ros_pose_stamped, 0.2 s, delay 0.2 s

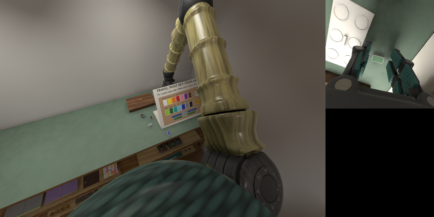R 744 -514 48, 0 0 -100, -100 1 0, 44. Base. Head -33 48. Camera 116 -44 726, 56 -37 -74, -55 -83 0
pose: {position: {x: 0.7442, y: -0.5142, z: 0.0484}, orientation: {x: 0.703, y: -0.711, z: 0.000, w: 0.002}}
gripper: {position: 0.0444}
base: {forward: 0.0000, left: 0.0000, turn_left: 0.000}
head: {pan: -0.584, tilt: 0.832}

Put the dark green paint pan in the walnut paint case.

pose: {position: {x: 0.7430, y: -0.5114, z: 0.0427}, orientation: {x: 0.703, y: -0.711, z: -0.002, w: 0.001}}
